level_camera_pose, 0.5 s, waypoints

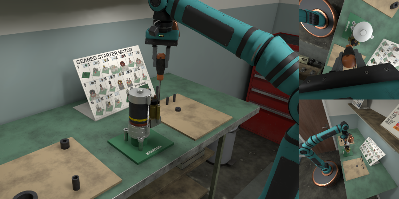R 52 310 943, 1 100 0, -99 1 17, 31. Base. Camera 654, 2 44 90, 100 -4 0
R513577486501600500401501517031 B500500500

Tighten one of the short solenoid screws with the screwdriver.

R514577486500600500445500416022
